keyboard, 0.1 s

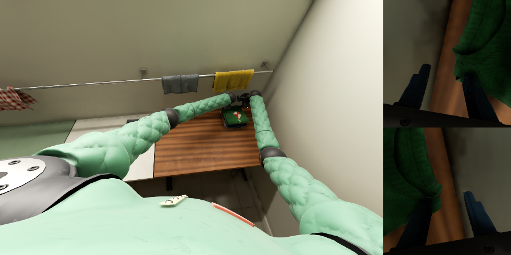R 425 799 833, -16 85 50, -9 -52 85, 44. L 286 798 818, 5 85 52, 9 52 -85, 44. Base. Camera 896, 0 81 59, 100 0 0

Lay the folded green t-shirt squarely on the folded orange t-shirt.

R> r3 s1 L> r4 s1
